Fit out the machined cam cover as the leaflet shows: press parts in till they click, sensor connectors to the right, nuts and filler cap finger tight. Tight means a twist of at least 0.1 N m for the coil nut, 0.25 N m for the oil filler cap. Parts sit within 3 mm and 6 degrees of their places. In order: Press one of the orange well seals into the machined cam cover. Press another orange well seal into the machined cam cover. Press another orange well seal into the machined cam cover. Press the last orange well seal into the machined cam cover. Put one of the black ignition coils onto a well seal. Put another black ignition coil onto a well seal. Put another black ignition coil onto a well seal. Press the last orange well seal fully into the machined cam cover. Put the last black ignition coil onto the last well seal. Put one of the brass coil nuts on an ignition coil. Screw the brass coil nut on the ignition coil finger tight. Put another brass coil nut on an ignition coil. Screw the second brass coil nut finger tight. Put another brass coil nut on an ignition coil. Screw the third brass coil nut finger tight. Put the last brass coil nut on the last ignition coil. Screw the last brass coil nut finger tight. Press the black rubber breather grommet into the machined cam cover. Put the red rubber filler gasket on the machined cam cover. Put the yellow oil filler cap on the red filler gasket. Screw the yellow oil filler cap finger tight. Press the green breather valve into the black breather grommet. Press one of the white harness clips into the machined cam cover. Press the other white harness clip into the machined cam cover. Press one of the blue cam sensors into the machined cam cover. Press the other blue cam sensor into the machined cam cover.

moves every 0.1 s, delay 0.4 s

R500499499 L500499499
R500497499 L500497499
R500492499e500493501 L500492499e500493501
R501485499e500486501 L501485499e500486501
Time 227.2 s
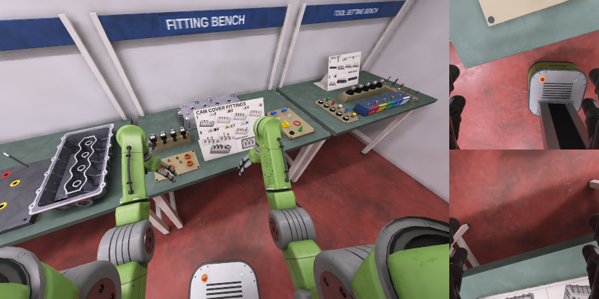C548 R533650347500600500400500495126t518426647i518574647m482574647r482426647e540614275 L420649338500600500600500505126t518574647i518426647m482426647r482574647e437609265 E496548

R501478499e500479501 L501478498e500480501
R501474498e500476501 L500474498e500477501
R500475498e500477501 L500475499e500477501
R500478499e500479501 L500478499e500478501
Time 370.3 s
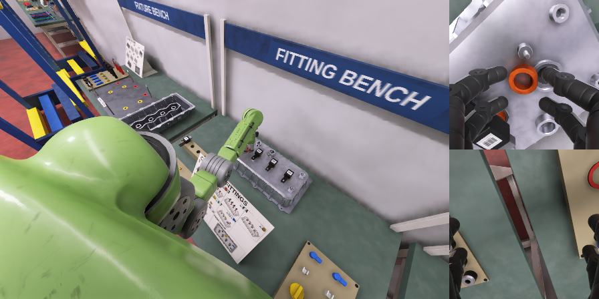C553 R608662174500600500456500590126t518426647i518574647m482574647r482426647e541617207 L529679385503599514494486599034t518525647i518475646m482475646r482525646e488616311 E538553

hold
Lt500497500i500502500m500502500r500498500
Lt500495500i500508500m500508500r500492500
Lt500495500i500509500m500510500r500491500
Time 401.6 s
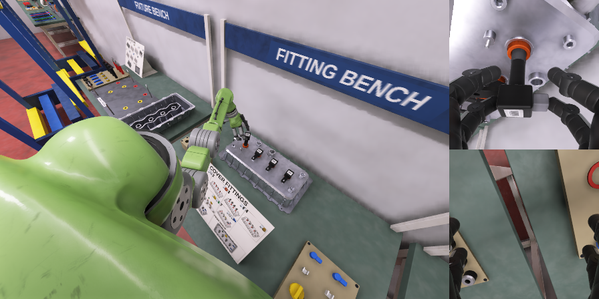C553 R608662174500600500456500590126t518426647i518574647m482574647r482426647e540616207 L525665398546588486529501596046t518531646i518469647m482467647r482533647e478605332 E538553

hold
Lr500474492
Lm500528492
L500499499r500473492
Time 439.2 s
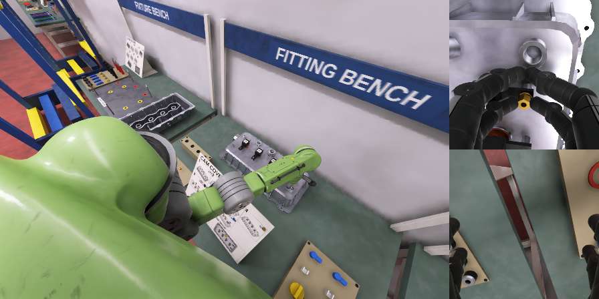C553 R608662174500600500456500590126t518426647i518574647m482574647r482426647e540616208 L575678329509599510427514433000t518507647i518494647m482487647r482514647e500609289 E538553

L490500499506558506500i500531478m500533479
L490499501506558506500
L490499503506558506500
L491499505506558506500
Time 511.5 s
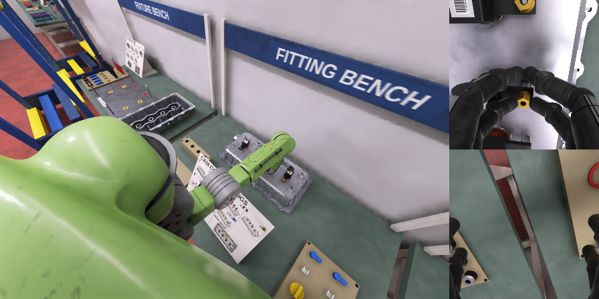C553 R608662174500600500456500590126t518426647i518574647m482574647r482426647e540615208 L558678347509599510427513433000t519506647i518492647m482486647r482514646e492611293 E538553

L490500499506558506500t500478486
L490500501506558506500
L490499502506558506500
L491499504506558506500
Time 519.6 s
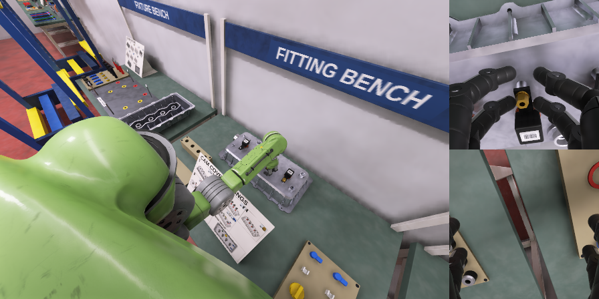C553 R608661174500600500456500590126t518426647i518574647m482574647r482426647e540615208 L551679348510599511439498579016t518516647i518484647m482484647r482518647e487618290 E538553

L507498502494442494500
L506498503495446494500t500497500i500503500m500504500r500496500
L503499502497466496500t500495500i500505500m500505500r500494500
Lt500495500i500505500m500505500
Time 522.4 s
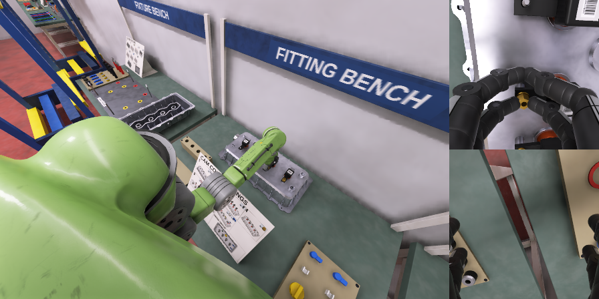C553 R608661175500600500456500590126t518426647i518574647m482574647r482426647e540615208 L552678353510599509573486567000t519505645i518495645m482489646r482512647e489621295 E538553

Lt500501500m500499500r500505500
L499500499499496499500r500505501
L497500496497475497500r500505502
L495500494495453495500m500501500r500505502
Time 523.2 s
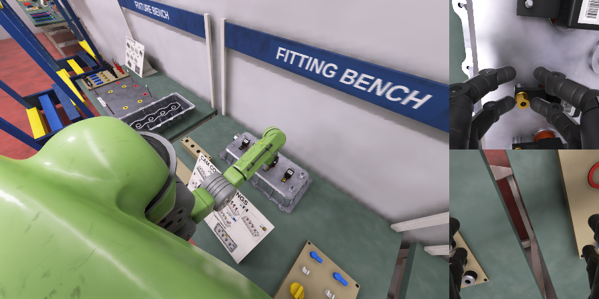C553 R608661175500600500456500590126t518426647i518574647m482574647r482426647e540615208 L552678353511599510562486577016t518516647i518484647m482483647r482515645e489621294 E538553

L503500492494442495500
L505499493494442495500
L506499494494442494500
L507499496494442494500
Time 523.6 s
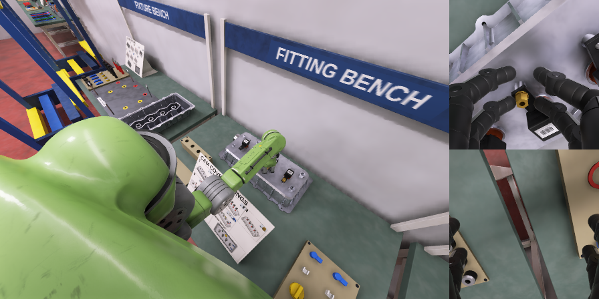C553 R608661174500600500456500590126t518426647i518574647m482574647r482426647e540615207 L551679349510599510479492598016t518516647i518484647m482484647r482519647e487620291 E538553

L508498498494441494500
L507498499494441494500
L507498501495442494500
L506499503495447494500t500497500i500503500m500503500r500496500
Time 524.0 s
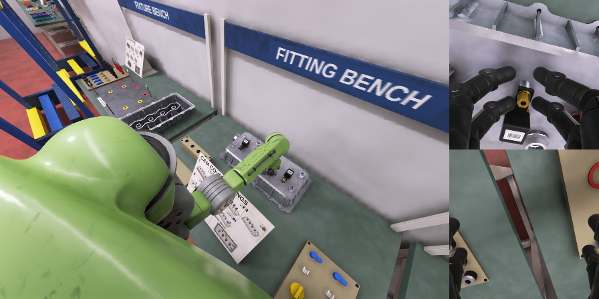C553 R608661175500600500456500590126t518426647i518574647m482574647r482426647e540615208 L553679346509599510411504546016t518516647i518484647m482484647r482517647e488617291 E538553

L504499503497467496500t500495500i500505500m500505500r500494500
Lt500495500i500506500m500505500r500494499
Lt500495500i500506500m500499500r500498499
L498500499500500500500t500495500i500506500
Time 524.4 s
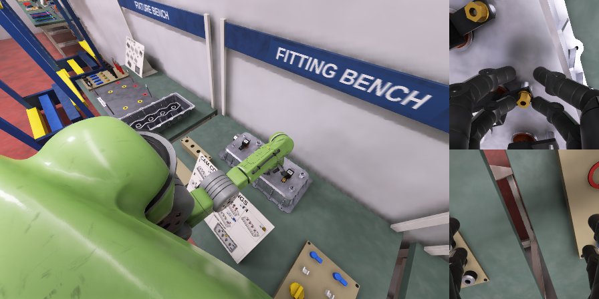C553 R608661174500600500456500590126t518426647i518574647m482574647r482426647e540615208 L557678346509599510410512459016t518516647i518484647m482485647r482516647e491613292 E538553

Lt500495500i500506500
L499499500i500503500m500501500
Lt500495497i500509495m500511496r500489496
L499500500500504500500t500487492i500521487m500523489r500477489
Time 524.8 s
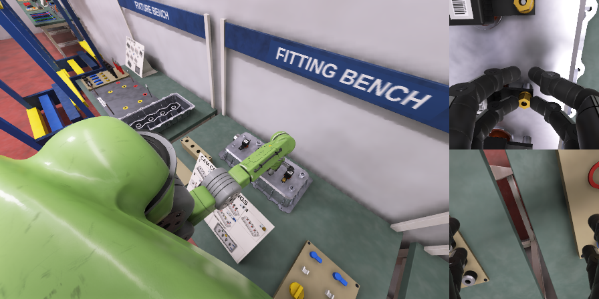C553 R608661175500600500456500590126t518426647i518574647m482574647r482426647e540615208 L558678347509599510426513434005t519511647i518489647m482487647r482514647e492611293 E538553

L496500498502522502500t500479487i500531479m500533481r500466480
L493500496504542504500t500478486i500532478m500534479r500464478
L491500497505552505500
L491500499505553505500
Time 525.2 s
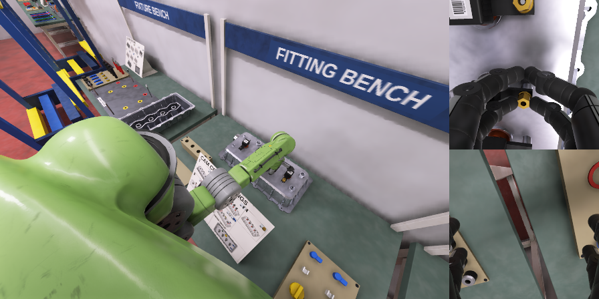C553 R608661175500600500456500590126t518426647i518574647m482574647r482426647e540615208 L558678347509599510426513434000t519506647i518494647m482487647r482513647e492611293 E538553

L491499500505553505500
L491499502506553505500
L492499503506553505500
L492499505506553506500
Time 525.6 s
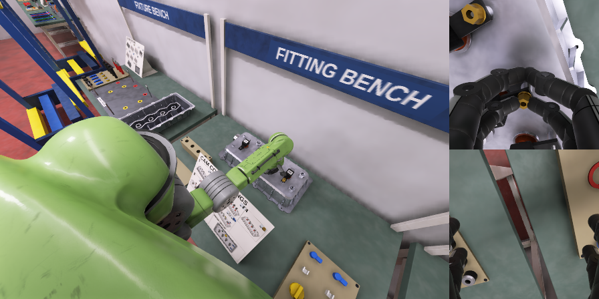C553 R608661174500600500456500590126t518426647i518574647m482574647r482426647e540615208 L556679346509599510402511482000t519505645i518495645m482488646r482511646e489614291 E538553

L493499506506553506500m500534479
L495498507505552505500
L496498508505553505500
L497498508506551505500
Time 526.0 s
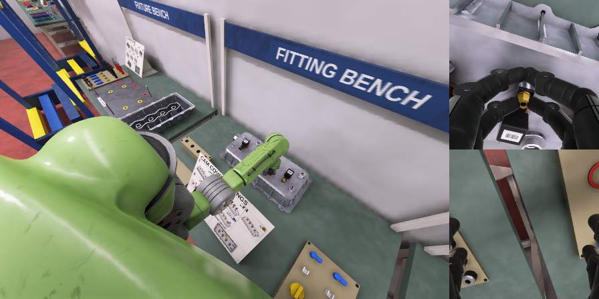C553 R608661174500600500456500590126t518426647i518574647m482574647r482426647e540615208 L552679346510599510419502559000t519505645i518495645m482488646r482511646e487617290 E538553

L499498506505539504500
L499499504503526502500
L499499503502516501500
L499499502502511501500r500465478
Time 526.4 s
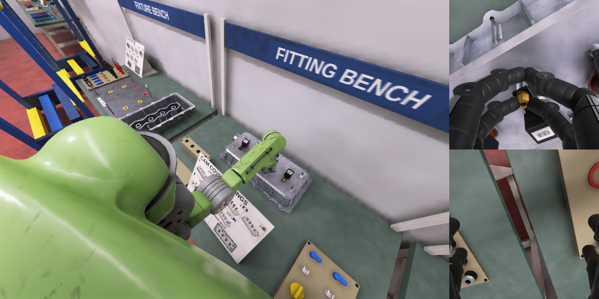C553 R608661174500600500456500590126t518426647i518574647m482574647r482426647e540615208 L550679350510599509487492599000t519505645i518495645m482489646r482511646e487620292 E538553

L499499501501507501500
L499499501501504500500
L499499501501502500500
hold
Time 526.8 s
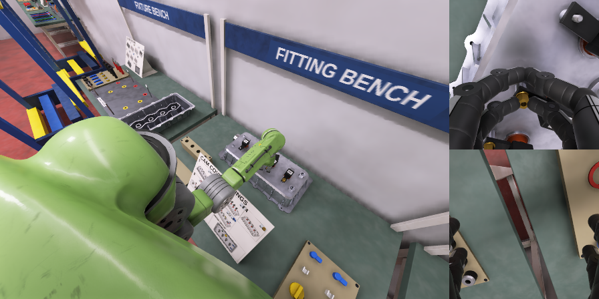C553 R608661174500600500456500590126t518426647i518574647m482574647r482426647e540615208 L551679352510599510532488594000t519505645i518495645m482489645r482511646e488621293 E538553

hold
L499499501501505500500
L499499502501509500500
L499499502501508500500
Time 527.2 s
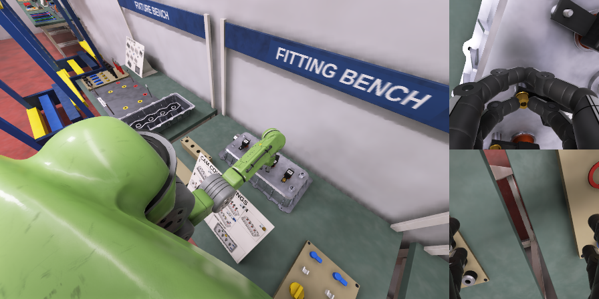C553 R608661175500600500456500590126t518426647i518574647m482574647r482426647e540615208 L551679352510599510539487591000t519505645i518495645m482489645r482511646e488621293 E538553

L499499501501506500500
hold
hold
hold
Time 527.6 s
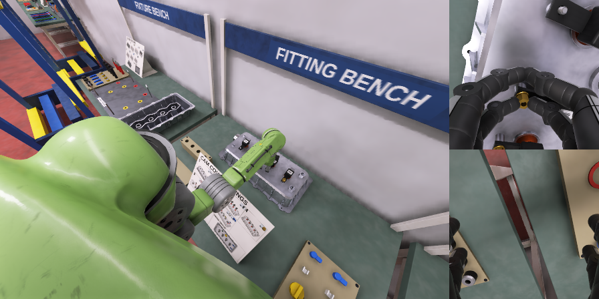C553 R608661175500600500456500590126t518426647i518574647m482574647r482426647e540615208 L551679352510599510546487588000t519505645i518495645m482489645r482511646e488621294 E538553

L499499501501502500500
L499499501501503500500
L499499501500503500500
L499499501500502500500
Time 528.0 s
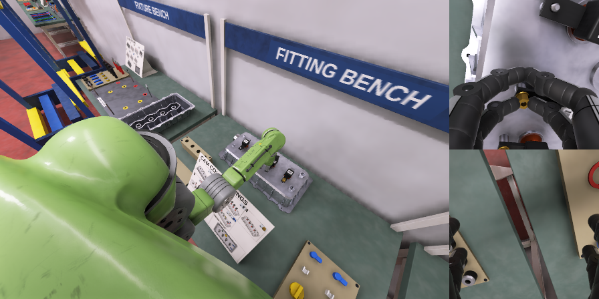C553 R608661175500600500456500590126t518426647i518574647m482574647r482426647e540615208 L551679352511599510550486585000t519505645i518495645m482489645r482512647e488621294 E538553

L499499501501501500500
Li500531479m500533480
Lt500486492i500522486m500526487r500473485
L498499500500500500500t500500498i500504496m500509496r500490495
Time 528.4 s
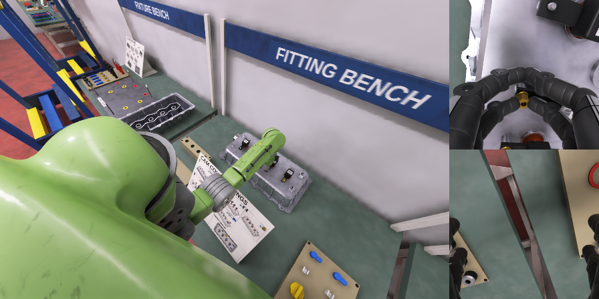C553 R608661175500600500456500590126t518426647i518574647m482574647r482426647e540615208 L551678353511599510554486583000t519505645i518495645m482489645r482512647e488621294 E538553

Lt500510502i500490501m500497501r500503500
Lt500510502i500488502m500495501r500505500
Lm500495501
Lr500504500
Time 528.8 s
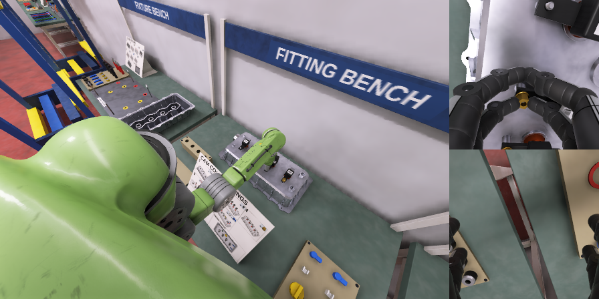C553 R608661175500600500456500590126t518426647i518574647m482574647r482426647e540615208 L551678353510599510554486583000t519505645i518495645m482489646r482512647e488621294 E538553

Lt500501500m500499500
Lm500501500r500503500
L500500500
hold
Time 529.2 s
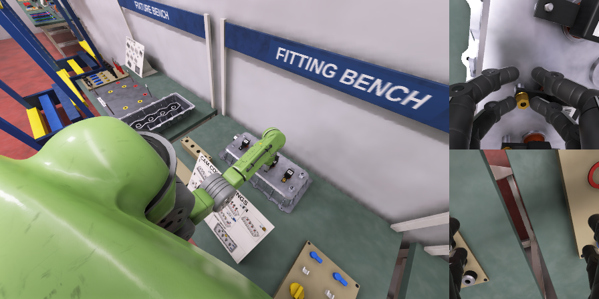C553 R608661174500600500456500590126t518426647i518574647m482574647r482426647e540615208 L551678353510599510555486583013t518515647i518486646m482484647r482515646e488621294 E538553

Lr500503501
hold
L499499500r500504502
L499497500
L500493500
L500489499
L497486500500499500500t500503500i500498500m500497500r500502500
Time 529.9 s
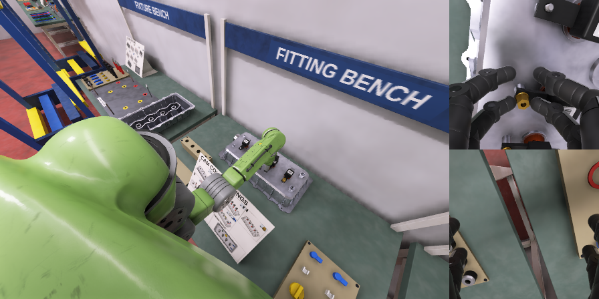C553 R608661175500600500456500590126t518426647i518574647m482574647r482426647e541615208 L551678353510599510555486583016t518516647i518484647m482484647r482515646e489621294 E538553

L489488503499495500500t500504500i500496500m500496500r500502499
L479492508498489500500r500501499
L466497514497482499500
L457500519497477499500
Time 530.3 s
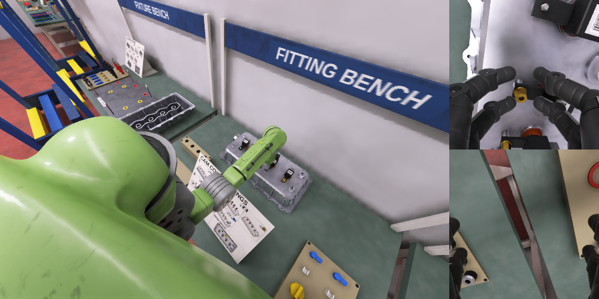C553 R608661174500600500456500590126t518426647i518574647m482574647r482426647e540615207 L551675353510599510554486583016t518516647i518484647m482484647r482519647e488620294 E538553

L451502521497474499500
L450503521497473499500
L450503521497473499500
L451504521497473500500
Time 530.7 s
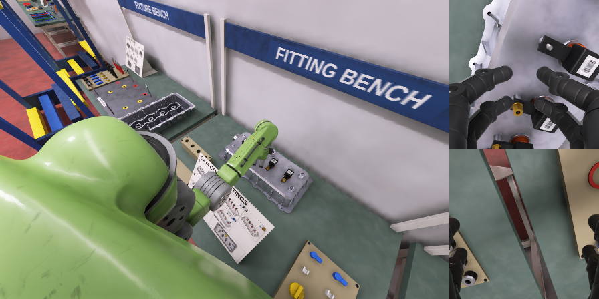C553 R608661174500600500456500590126t518426647i518574647m482574647r482426647e540615208 L540672358510599509536488593024t518520647i518480647m482480647r482520646e485619294 E538553

L451504521497472500500
L451504520498473500500
L449505518498473500500
L448506516498473500500
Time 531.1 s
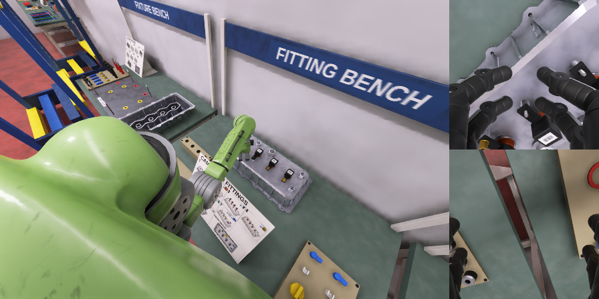C553 R608661174500600500456500590126t518426647i518574647m482574647r482426647e541615208 L519674368508599507495493600024t518520647i518480647m482480647r482520646e478619295 E538553

L448507514498473500500
L448508511498473500500
L448508506498473501500
L448507503498473501500
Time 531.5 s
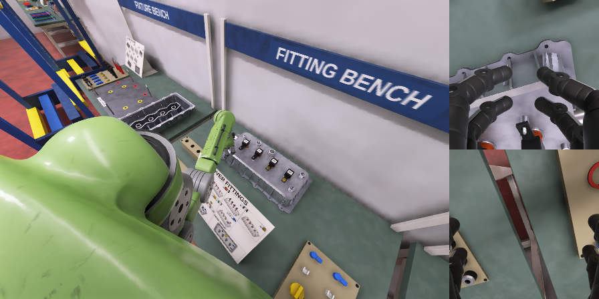C553 R608661174500600500456500590126t518426647i518574647m482574647r482426647e540615207 L497676377506600506455498589024t518520647i518480647m482480647r482520646e472618298 E538553

L447507499498473501500
L447508495499473501500
L448508491499473501500
L448509488498473501500
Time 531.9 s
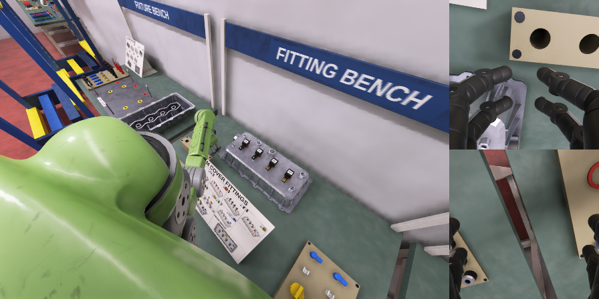C553 R608661174500600500456500590126t518426647i518574647m482574647r482426647e541615207 L474680381504600504422501563024t518520647i518480647m482480647r482520646e466618301 E538553

L449511486498474501500
L451513484499474501500
L453515484499474501500
L457515484499476502500
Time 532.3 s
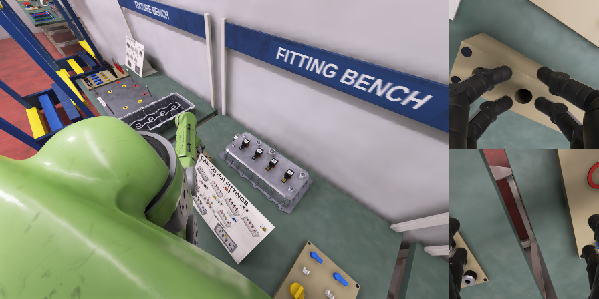C553 R608661174500600500456500590126t518426647i518574647m482574647r482426647e541615207 L451684379503600503403502525024t518520647i518480647m482480647r482520646e460618301 E538553

L466512487499482502500
L477508491499488502500
L488504495500493501500
hold
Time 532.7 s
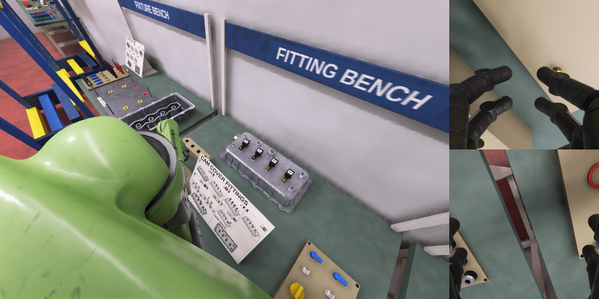C553 R608661174500600500456500590126t518426647i518574647m482574647r482426647e541615207 L429690373501600501401501486024t518520647i518480647m482480647r482520646e454619300 E538553

L500499499500500501500
hold
hold
hold
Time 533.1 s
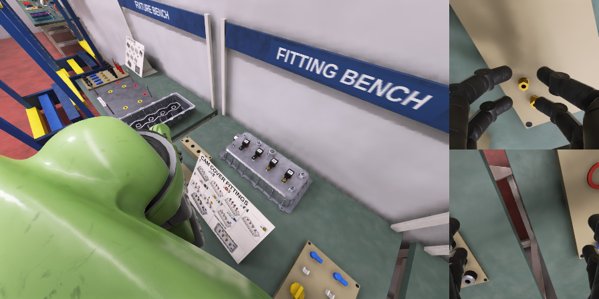C553 R608661174500600500456500590126t518426647i518574647m482574647r482426647e541615207 L420694370500600500405500469024t518520647i518480647m482480647r482520646e451620300 E538553

hold
L501499499
hold
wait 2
L500506499500499500500e499497501
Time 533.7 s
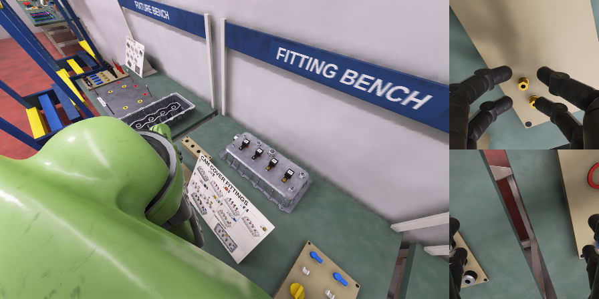C553 R608661174500600500456500590126t518426647i518574647m482574647r482426647e541615207 L420693370499600500405499470024t518520647i518480647m482480647r482520646e451620300 E538553

L501513499500498500500
L501517499500498500500
L501518499500498500500
L500514499
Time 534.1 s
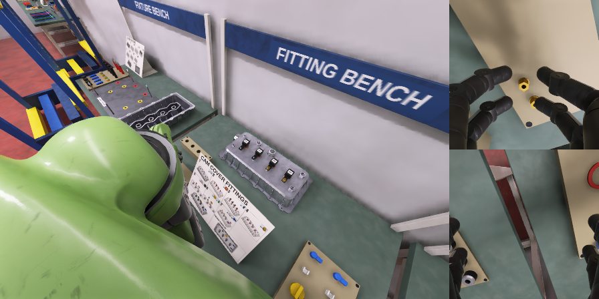C553 R608661174500600500456500590126t518426647i518574647m482574647r482426647e541615208 L420694370499600500405499470024t518520647i518480647m482480647r482520646e451620300 E538553

L500509499
L500504499
hold
hold
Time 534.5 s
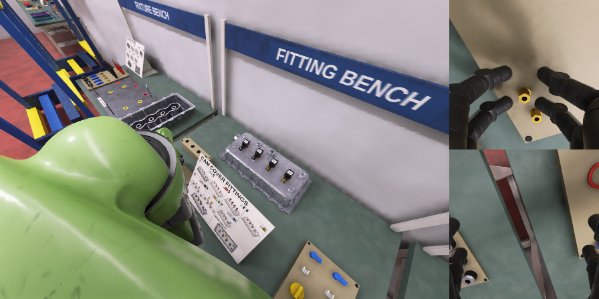C553 R608662174500600500456500590126t518426647i518574647m482574647r482426647e541616207 L421702370499600499406499467024t518520647i518480647m482480647r482520646e450622301 E538553

Lt500497500i500503500m500503500r500498500
Lt500495500i500505500m500505500r500495500
Lt500495500i500505500m500505500
L500500499t500495500i500505500m500505500r500495500
Lt500496500i500505500m500505500r500495500
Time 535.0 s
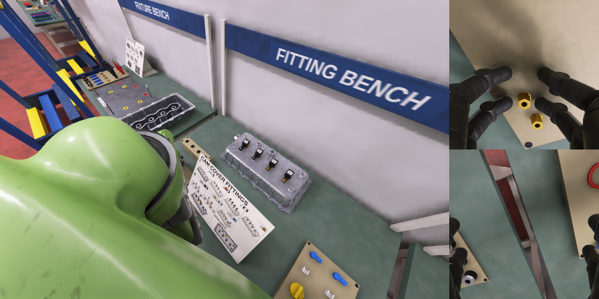C553 R608662174500600500456500590126t518426647i518574647m482574647r482426647e541616208 L421704370499600500406499467024t518520647i518480647m482480647r482520646e450623301 E538553

Lt500494498i500509497m500509497r500491497
Lt500487494i500519491m500520491r500481491
Lt500500501i500500501m500502500r500498500
L500498499t500504502i500495503
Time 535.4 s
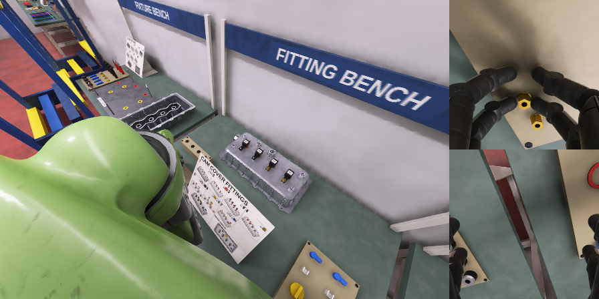C553 R608662174500600500456500590126t518426647i518574647m482574647r482426647e541616207 L421704370499600500406499467012t519514647i518486647m482486647r482515647e450623301 E538553

L500492499i500494503
L500486499r500497500
L500482500
L500481500m500503499
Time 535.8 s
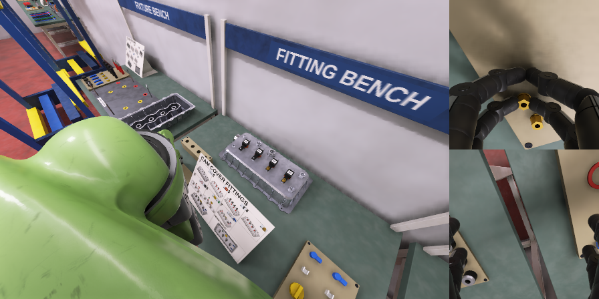C553 R608662174500600500456500590126t518426647i518574647m482574647r482426647e541616207 L421704370499600500406499467000t519509646i518493645m482487647r482513647e450623301 E538553

L500488499r500496499
Lm500504498
Lr500496498
L500499500
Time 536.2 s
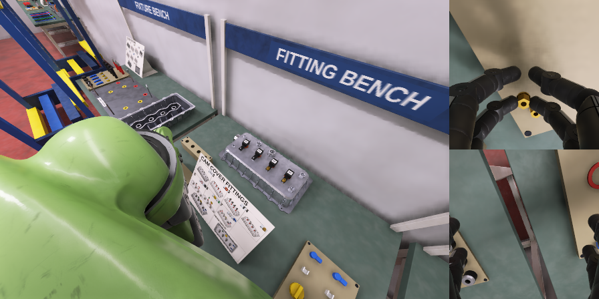C553 R608662174500600500456500590126t518426647i518574647m482574647r482426647e541616207 L421698370499600500406499467007t519511647i518489647m482487648r482513648e451621300 E538553

Lm500505498r500496498
Lr500495498
L502499500
L509495503500502500500
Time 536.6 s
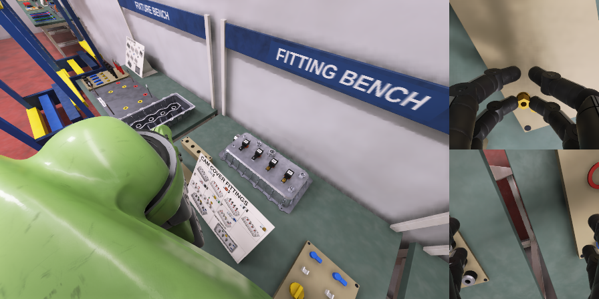C553 R608662174500600500456500590126t518426647i518574647m482574647r482426647e541616208 L421696370499600500406499467007t519511647i518489647m482487647r482513647e451620300 E538553

L518490507500505500500m500506498
L528484512500509500500
L537480517500512500500r500494498
L541478519500513499500m500506498
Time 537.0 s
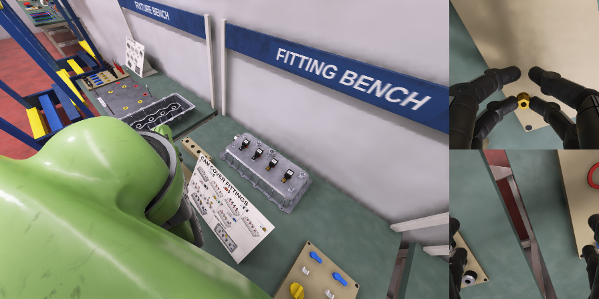C553 R608662174500600500456500590126t518426647i518574647m482574647r482426647e541616207 L422695370499600500406499467007t519512647i518489647m482487647r482513647e451620300 E538553

L543480518500513499500m500507498
L546485516500513500500
L548489515500513499500
L549490512500514499500m500507497r500493497
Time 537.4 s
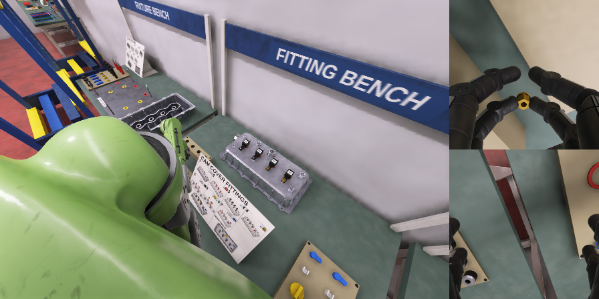C553 R608662174500600500456500590126t518426647i518574647m482574647r482426647e541616208 L435688376499600500402499481007t519512647i518489647m482487647r482513647e454618302 E538553

L549491508500514499500
L550492504500514499500
L550492500501514499500
L550492496500514500500m500508497
